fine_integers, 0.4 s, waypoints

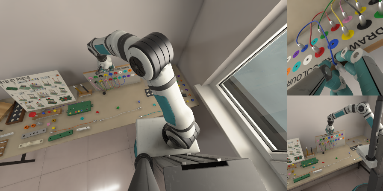R 581 416 269, 29 7 -95, 93 22 30, 38, tips 0 28 100, 15 -5 146, 16 22 146, -16 22 147, -15 -5 147. Base. Camera 7 184 837, 48 -4 -88, -8 -100 0
58059,41603,26899,18244,22979,3507,3840,0,2794,10039,1514,-466,14642,1591,2157,14616,-1582,2171,14663,-1510,-475,14650,0,0,0

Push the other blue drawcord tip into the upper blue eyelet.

57989,41602,26939,18290,22978,3452,1643,0,2789,10079,-826,205,13328,895,1231,14557,-1041,1426,14677,615,167,13501,-8,-3,0
